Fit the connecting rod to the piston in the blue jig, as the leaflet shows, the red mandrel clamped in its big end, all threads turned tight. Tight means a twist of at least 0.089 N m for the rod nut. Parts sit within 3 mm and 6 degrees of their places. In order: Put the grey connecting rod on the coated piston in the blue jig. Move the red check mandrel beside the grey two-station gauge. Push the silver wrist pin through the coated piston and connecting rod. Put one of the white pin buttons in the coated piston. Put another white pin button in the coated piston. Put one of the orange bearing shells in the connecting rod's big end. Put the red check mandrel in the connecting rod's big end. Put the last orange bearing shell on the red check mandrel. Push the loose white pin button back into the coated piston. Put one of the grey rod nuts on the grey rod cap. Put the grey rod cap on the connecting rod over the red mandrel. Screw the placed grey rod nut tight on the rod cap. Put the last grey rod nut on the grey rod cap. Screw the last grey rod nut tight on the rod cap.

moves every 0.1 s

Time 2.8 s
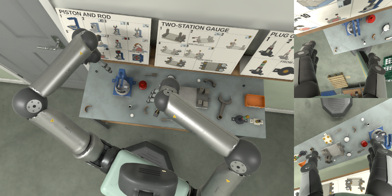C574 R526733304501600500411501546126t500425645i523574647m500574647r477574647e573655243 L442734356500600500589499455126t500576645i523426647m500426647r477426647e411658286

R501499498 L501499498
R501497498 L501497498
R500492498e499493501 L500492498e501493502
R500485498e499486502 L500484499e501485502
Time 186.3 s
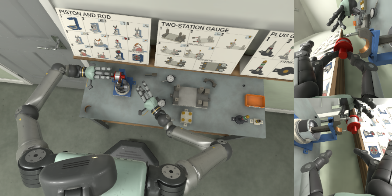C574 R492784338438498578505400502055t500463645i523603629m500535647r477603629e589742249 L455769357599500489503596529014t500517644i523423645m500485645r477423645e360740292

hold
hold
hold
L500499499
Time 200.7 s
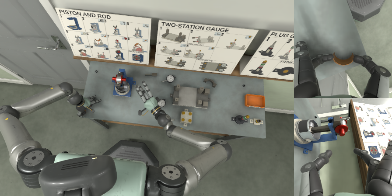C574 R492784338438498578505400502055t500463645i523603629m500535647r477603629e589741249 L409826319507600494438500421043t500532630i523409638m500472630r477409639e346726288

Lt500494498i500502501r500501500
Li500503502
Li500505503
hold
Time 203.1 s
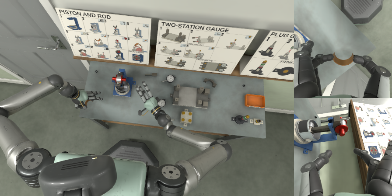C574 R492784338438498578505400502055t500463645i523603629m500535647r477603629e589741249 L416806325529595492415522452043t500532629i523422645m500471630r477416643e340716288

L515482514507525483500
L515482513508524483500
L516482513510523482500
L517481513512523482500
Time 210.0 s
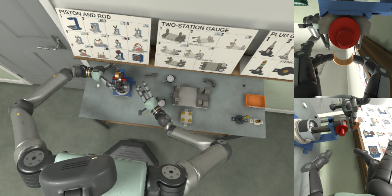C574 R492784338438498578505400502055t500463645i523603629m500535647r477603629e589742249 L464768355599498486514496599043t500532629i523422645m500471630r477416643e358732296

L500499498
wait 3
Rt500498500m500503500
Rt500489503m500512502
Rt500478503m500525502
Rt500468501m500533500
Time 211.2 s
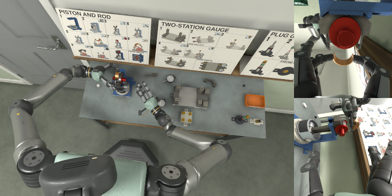C574 R492784338438498578505400502126t500428646i523603629m500572647r477603629e589742249 L464769354599498486514496599043t500532629i523422645m500471630r477416643e358732296

Lt500495499m500510497
Rt500502499m500497500
Rt500506500m500493500
Rt500509500m500490500
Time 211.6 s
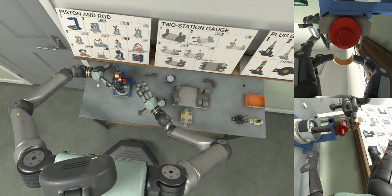C574 R492784338438498578505400502126t500426645i523603629m500572647r477603629e589742249 L464769354599498486514496599043t500532629i523422645m500472630r477416643e358732296

Rt500511500m500490500
Rt500510499m500490499
Rt500508499m500489499
Rt500506499m500489499
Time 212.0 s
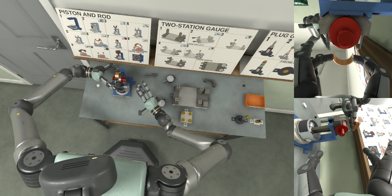C574 R492784338438498578505400502103t500438645i523603629m500559647r477603629e589742249 L464769354599498486514496599043t500532629i523422645m500472630r477416643e358732296

Rt500506500m500489500
Rt500507500m500489499
Rt500508500m500488494
Rt500509500m500488489
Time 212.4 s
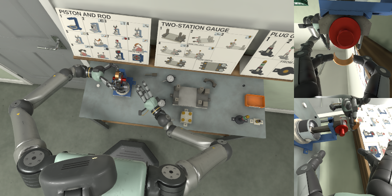C574 R492784338438498578505400502083t500444645i523603629m500545646r477603629e589742249 L464769354599498486514496599043t500532629i523422645m500472630r477416643e358732296

Rt500509500m500489486
Rt500509497m500490490
Rt500509493m500490494
Rt500509490m500490498
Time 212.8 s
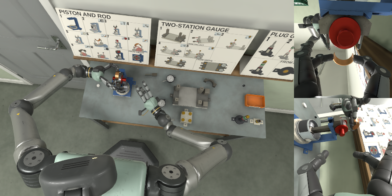C574 R492784338438498578505400502056t500456643i523603629m500529631r477603629e589742249 L464769354599498486514496599043t500532629i523422645m500472630r477416643e358732296

Rt500509488m500494500
Rt500509489m500495500
Rt500510493m500495500
Rt500508497
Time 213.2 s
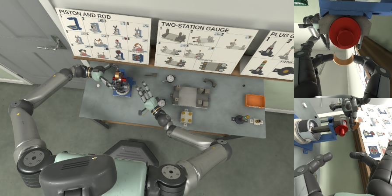C574 R492784338438498578505400502037t500468630i523603629m500522631r477603629e589742249 L464769354599498486514496599043t500532629i523422645m500472630r477416643e358732296

Rt500507499
Rt500506500m500499500
Rt500502500
Rt500502499i500498502m500496498r500499501
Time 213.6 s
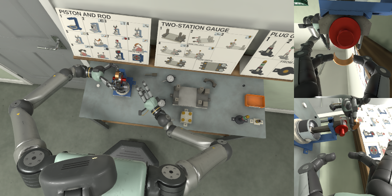C574 R492784338438498578505400502028t500474629i523603629m500519631r477603629e589742249 L464769354599498486514496599043t500532629i523422645m500472630r477416643e358732296

Rt500501500i500499500m500501500r500499500
Rt500504500i500500499m500501500r500500499
Rt500502500i500500499m500499500r500499500
Rt500504499i500498502m500494498r500497503
Rt500501500i500501500m500500501r500501500
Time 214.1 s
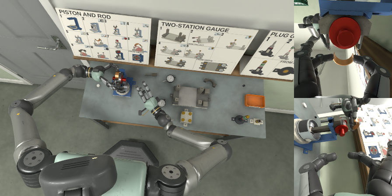C574 R492784338438498578505400502024t500477629i523602629m500518630r477601629e589742249 L464769354599498486514496599043t500532629i523422645m500472630r477416643e358732296

Rt500502500i500500501m500502501
Ri500501499
hold
hold
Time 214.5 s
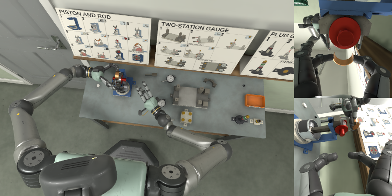C574 R492784338438498578505400502023t500479629i523600631m500519631r477603629e589742249 L464769354599498486514496599043t500532629i523422645m500472630r477416643e358732296

hold
Ri500502498
R499497499497501501500
R498494499492502504500i500502498
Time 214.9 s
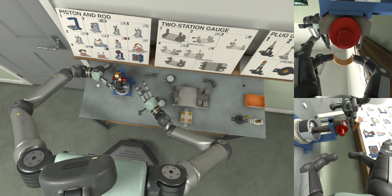C574 R492784338438499578506400503022t500479629i523598633m500519631r477603629e589741249 L464769354599498486514496599043t500532629i523422645m500472630r477416643e358732296

R496491498488504506500i500505496e503494502
R495489498485506508500e503493503
R494487499483507510500
R494487499483507510500
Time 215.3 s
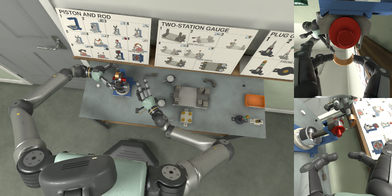C574 R491780338443508582517404521022t500479629i523600631m500519631r477603629e591739249 L464768354599498486514496599043t500532629i523422645m500472630r477416643e358732296

R494487498483508510500i500502498
R494487498483509510500
R494487498484510510500
R494487499485510510500i500502498
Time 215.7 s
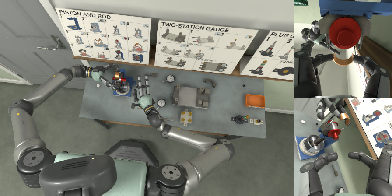C574 R488775338453523585537418543022t500479629i523601631m500519631r477603629e591739250 L464769354599498486514496599043t500532629i523422645m500472630r477416643e358732296

R493488499485510510500i500503497
R494487499485511511500e493501513
R494487498486512511500e491502515
R493487499486513510500
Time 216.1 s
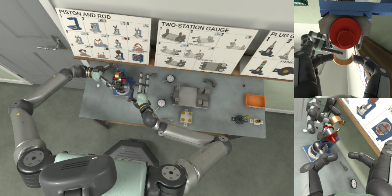C574 R486770338463535586557436551022t500479629i523601631m500519631r477603629e588740254 L464769354599498486514496599043t500532629i523422645m500472630r477416643e358732296

R494487499486513510500
R493486499487514510500
R493487498488514510500
R493488498488514510500
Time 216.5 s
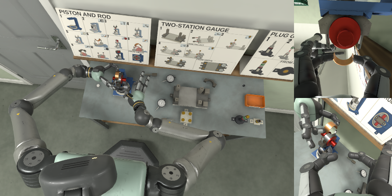C574 R483764338474547584576456548022t500479629i523601631m500519631r477603629e582743260 L464769354599498486514496599043t500532629i523422645m500472630r477416643e358732296

R494489498489515510500
R495489498490516510500
R493489498490517509500
R491490499490517509500
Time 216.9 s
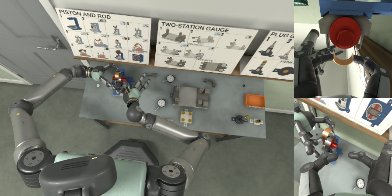C574 R481760337486558581591475533022t500479629i523600631m500519631r477603629e568755261 L464768354599498486514496599043t500532629i523422645m500472630r477416643e358732296

R487490501491517509500
R483493503492517509500
R480495504493516507500 L501499499
R478498505494514506500
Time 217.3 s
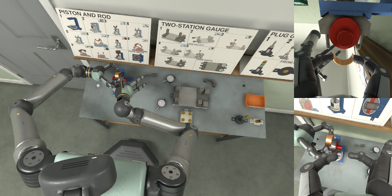C574 R475757339497565576599490513022t500479629i523600631m500519631r477603629e554755273 L464769355599498486514496599043t500532629i523422645m500472630r477416643e358732296

R477500505495512505500
R477501505496510505500
R479501504497509504500
R482502504497508503500
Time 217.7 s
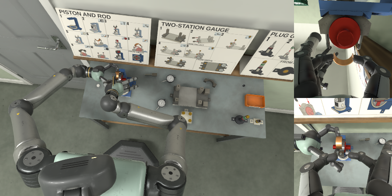C574 R464758342506571570600498494022t500479629i523600631m500519631r477603629e541752281 L463769355599498486514496599043t500532629i523422645m500472630r477416643e358732296

R488501503498506503500
R495500500
hold
hold
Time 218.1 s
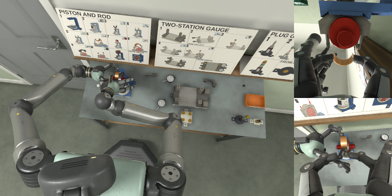C574 R461758343508572569599500489022t500479629i523600631m500519631r477603629e536752283 L463769355599498486514496599043t500532629i523422645m500472630r477416643e358732296

hold
hold
hold
R502503503500501499500
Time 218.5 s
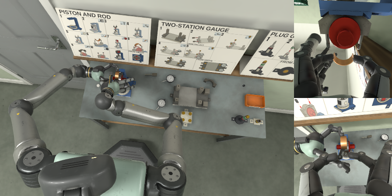C574 R461759343508572569599500489022t500479629i523600631m500519631r477603629e536752283 L463769355599498486514496599043t500532629i523422645m500472630r477416643e358732296

R503506507500501498500
R503508509500501498500
R503508509
R503507508501500499500
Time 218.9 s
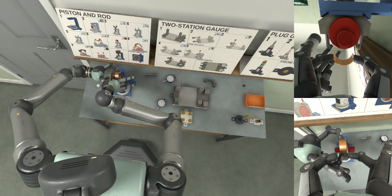C574 R462762347510572568599498488022t500479629i523600631m500519631r477603629e536752283 L464769355599498486514496599043t500532629i523422645m500472630r477416643e358732296

R503506506
R502505505
R502505504
R502505503
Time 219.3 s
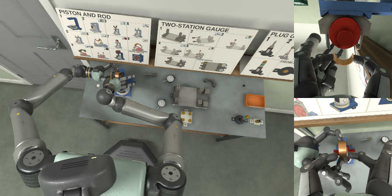C574 R462765350511572569599497488022t500479629i523600631m500519631r477603629e536752283 L464769355599498486514496599043t500532629i523422645m500472630r477416643e358732296

R502504503
R501502501
hold
hold
R501499499
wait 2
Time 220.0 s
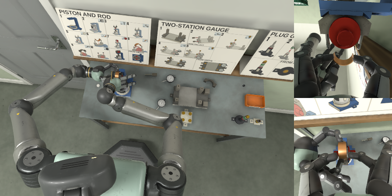C574 R463766351511572569599497488022t500479629i523600631m500519631r477603629e536752282 L463769355599498486514496599043t500532629i523422645m500472630r477416643e358732296

Rt500502500i500502498m500498500
Rt500505500m500495500
hold
Rt500504500m500495500
Rt500503500m500495500
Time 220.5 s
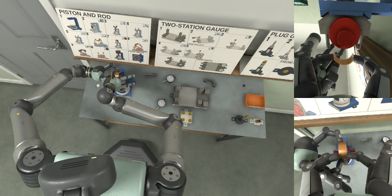C574 R463766351511572569599497488015t500483629i523600632m500515631r477603629e536752282 L464769355599498486514496599043t500532629i523422645m500472630r477416643e358732296

Rt500499500m500498499
Rt500502498i500501499m500494496r500498502
Rt500504496i500497502m500491494r500494505
Rt500506496i500494505m500491495r500492506
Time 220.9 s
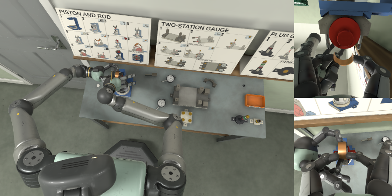C574 R463766351511572569599497488014t500482629i523596635m500514630r477599632e537752282 L463769355599498486514496599043t500532629i523422645m500472630r477416643e358732296

Rt500507496i500494505m500490495r500493506
Ri500496503r500494505
Ri500496502r500493505
Ri500497502
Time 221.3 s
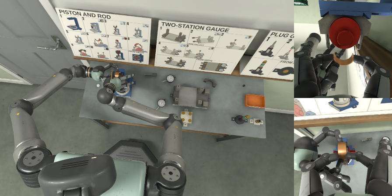C574 R463766351511572569599497488014t500482629i523590639m500514630r477590639e537752282 L463769355599498486514496599043t500532629i523422645m500472630r477416643e358732296

Ri500497502r500496502
Ri500495503
Ri500496502
hold
Ri500497501
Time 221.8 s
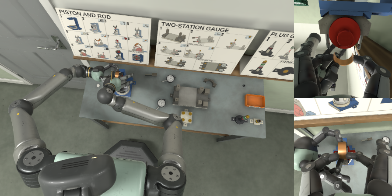C574 R463766351511572569599497488014t500482629i523583643m500514630r477584643e537752282 L463769355599498486514496599043t500532629i523422645m500472630r477416643e358732296

Ri500496502
hold
Ri500495502
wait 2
Lt500497499m500505499r500497499
Lt500501500m500501500r500499500
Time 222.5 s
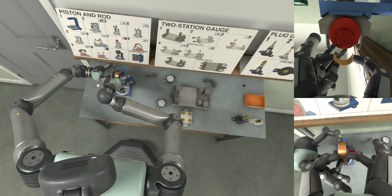C574 R463766351511572569599497488014t500482629i523578645m500514630r477584643e536752282 L463769355599498486514496599043t500533629i523422645m500472630r477415643e358732296

Lm500499500
Lt500501500r500502501
Lt500501500m500499500r500501500
Lt500501500i500498499m500499500
Lt500503502i500495498m500496503r500498499
Lt500504502r500498500
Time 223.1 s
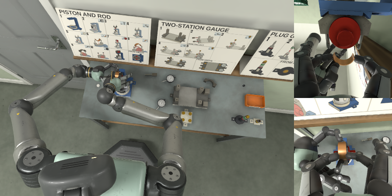C574 R463766351511572569599497488014t500482629i523578645m500514630r477584643e536752282 L464769355599498486514496599048t500535629i523421645m500469631r477416643e358732296

Lt500503502i500496498r500498500
Lt500501501i500489493r500490493
Lt500499501i500488492r500492495
Li500487491r500487491
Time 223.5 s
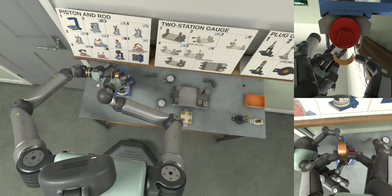C574 R463766351511572569599497488014t500482629i523578645m500514630r477584643e536752282 L464769355599498486514496599053t500537632i523411639m500466633r477409638e358732296

Li500488491r500490492
Li500491493
Lr500493494
Lr500496496
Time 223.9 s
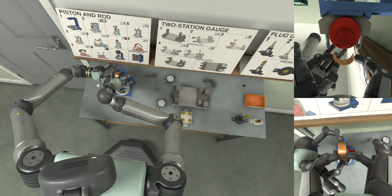C574 R463766351511572569599497488014t500482629i523578645m500514630r477584643e536752282 L464769355599498486514496599052t500536632i523399630m500466633r477400632e358732296

L499499499
L494499500i500499499
L490499500
L487499500
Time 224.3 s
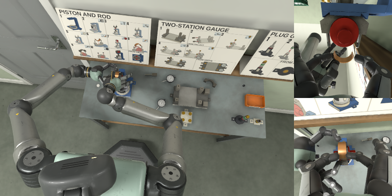C574 R463766351511572569599497488014t500482629i523578645m500514630r477584643e536752282 L461769355599498486514496599052t500536632i523398629m500466633r477398629e357731296

L484501501
L478503501
Ri500499500m500491496 L475504502
L474503502
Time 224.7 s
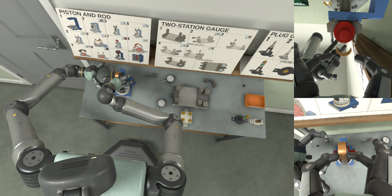C574 R463766351511572569599497488014t500482629i523578645m500514630r477584643e536752282 L452770356599498486514496599052t500536632i523398629m500466633r477398629e354730295

L476503502
L481503501
L488502500
L496500499
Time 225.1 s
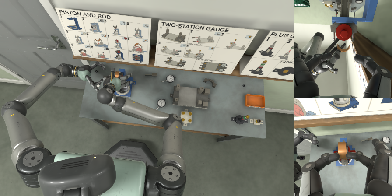C574 R463766351511572569599497488014t500483629i523577645m500514631r477584643e537752282 L443772357599498486514496599052t500536632i523398629m500466633r477398629e352728294

hold
hold
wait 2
L502499498
hold
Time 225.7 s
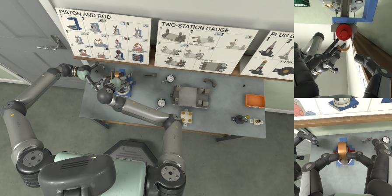C574 R463766351511572569599497488014t500483629i523577645m500514631r477584643e537752282 L443772357599498486514496599052t500536632i523398629m500466633r477398629e352728294

hold
L501499499
hold
R501500498500501500500
R503504498500502501500
R504508498499503502500
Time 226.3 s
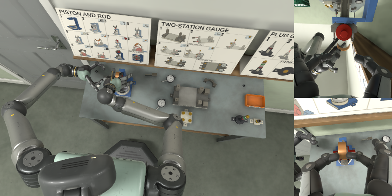C574 R463768351511572568599498486014t500483629i523577645m500514631r477584643e537752282 L443772357599498486514496599052t500536632i523398629m500466633r477398629e352728294

R504511498499502502500
R503512499500501501500
R502512499
R502510499
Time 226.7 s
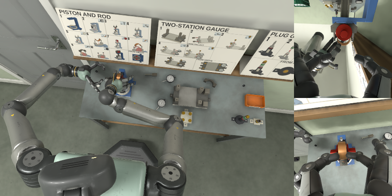C574 R464773351512573568599499484014t500483629i523577645m500514631r477584643e538754281 L443772357599498486514496599052t500536632i523398629m500466633r477398629e352728294

R501506499
hold
R501499498
hold
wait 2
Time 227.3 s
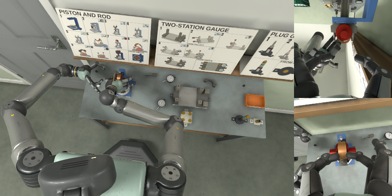C574 R464774351512573568599499484014t500483629i523577645m500514631r477584643e538754281 L443772357599498486514496599052t500536632i523398629m500466633r477398629e352728294

R501501499501500502500
R501503499
R501504498501500502500
R500504498
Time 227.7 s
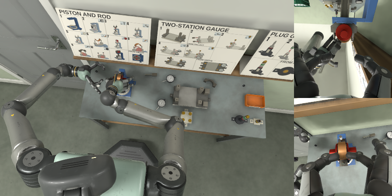C574 R464776351510572569599502484014t500483629i523577645m500514631r477584643e539754280 L443772357599498486514496599052t500536632i523398629m500466633r477398629e352728294

R500504499
R501504499
hold
hold
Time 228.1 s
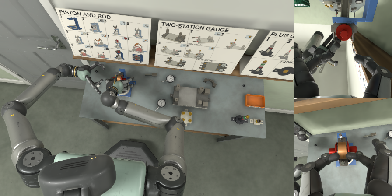C574 R464777351510572569599502484014t500483629i523577645m500514631r477584643e540755279 L443772357599498486514496599052t500536632i523398629m500466633r477398629e352728294

hold
Rt500505497m500492496r500504498
Rt500502499m500497499r500501499
Rt500499500m500501500r500499500
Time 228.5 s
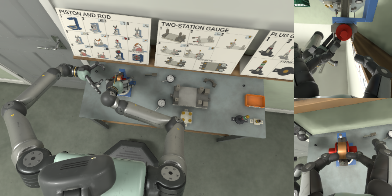C574 R464777351510572569599502484014t500483629i523577645m500514630r477585643e540755279 L443772357599498486514496599052t500536632i523398629m500466633r477398629e352728294

Rr500499501
Rt500499500m500502500r500497502
Rt500498500
Rt500497500i500505498m500504501r500503499
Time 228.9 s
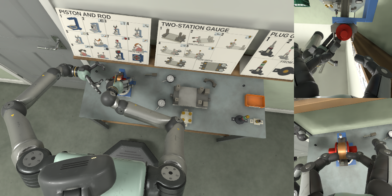C574 R464777351510572569599502484015t500482628i523577645m500515630r477583644e540755279 L443772357599498486514496599052t500536632i523398629m500466633r477398629e352728294

Rt500496500m500505501r500505497
Rm500505501
Rt500497501
Rm500504502
hold
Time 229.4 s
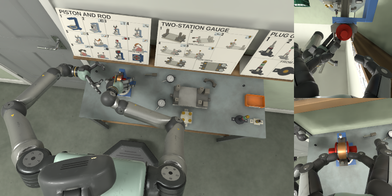C574 R464777351510572569599502484022t500479628i523582643m500518630r477587641e540755279 L443772357599498486514496599052t500536632i523398629m500466633r477398629e352728294

Rt500499501
Rt500501501i500521486m500501501r500511492
Rt500503500i500520487m500498500r500515489
R501497498t500505499i500512492m500494498r500511492
R500494496t500507497i500495503m500491496r500501499
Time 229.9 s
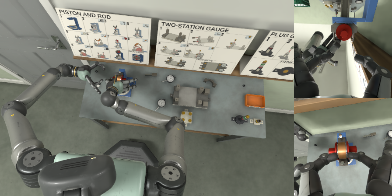C574 R464777351510572569599502484019t500480629i523599632m500517630r477598633e540755279 L443772357599498486514496599052t500536632i523398629m500466633r477398629e352728294

R500492493t500500501i500503497m500501500r500504496
R499490490t500498501m500504502
R499487488i500507495
R499484486i500504497
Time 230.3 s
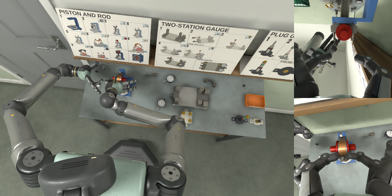C574 R464774348510572569599502484018t500481629i523600631m500516630r477601631e540753281 L443772357599498486514496599052t500536632i523398629m500466633r477398629e352728294

R500486487i500501499
R500489489
R500494494
hold
